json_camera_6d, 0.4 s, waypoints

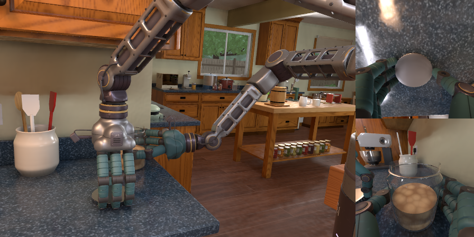R -200 123 1142, -99 8 -15, -16 -21 97, 130, tips 0 -82 232, 37 76 234, 0 76 234, -37 76 234. L -206 223 875, -6 98 18, -35 -19 92, 119, tips 0 71 232, 37 -67 234, 0 -76 235, -37 -69 234. Camera 426, 6 -98 -19
{"right": {"position": [-0.200, 0.123, 1.142], "rotation": [-0.046, -0.975, -0.216, -0.159, -0.206, 0.966], "gripper": 0.130, "thumb": [0.000, -0.082, 0.232], "index": [0.037, 0.076, 0.234], "middle": [0.000, 0.076, 0.234], "ring": [-0.037, 0.076, 0.234]}, "left": {"position": [-0.206, 0.223, 0.875], "rotation": [-0.936, 0.011, -0.353, -0.348, -0.191, 0.918], "gripper": 0.119, "thumb": [0.000, 0.071, 0.232], "index": [0.037, -0.067, 0.234], "middle": [0.000, -0.076, 0.235], "ring": [-0.037, -0.069, 0.234]}}

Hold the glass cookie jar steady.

{"right": {"position": [-0.193, 0.126, 1.131], "rotation": [-0.046, -0.975, -0.216, -0.177, -0.205, 0.963], "gripper": 0.115, "thumb": [0.000, -0.064, 0.232], "index": [0.037, 0.065, 0.234], "middle": [0.000, 0.065, 0.234], "ring": [-0.037, 0.064, 0.234]}, "left": {"position": [-0.206, 0.215, 0.874], "rotation": [-0.935, 0.006, -0.356, -0.349, -0.204, 0.914], "gripper": 0.104, "thumb": [0.000, 0.056, 0.230], "index": [0.037, -0.063, 0.234], "middle": [0.000, -0.058, 0.234], "ring": [-0.037, -0.062, 0.234]}}
